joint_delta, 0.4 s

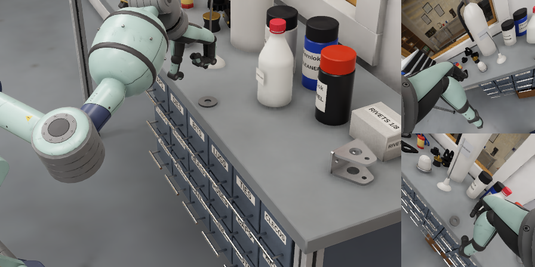R joints 43 79 -22 115 -106 79 -152, 498 -425 101, 1 0 -100, 100 2 1, 33, tips 16 14 110, 15 81 112, 6 43 74, -10 40 66. L joints 119 8 -80 101 -97 100 -88, 447 -79 241, 0 0 -100, -100 0 0, 96, tips 15 12 123, 21 -106 124, 4 -106 125, -13 -107 122. Torso joints 326. Camera -269 -1334 763, 54 63 -56, 75 -66 -2

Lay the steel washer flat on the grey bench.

R497420452458416477489496t499502499i500495496m501500500r500501500 L500500500500500500500500
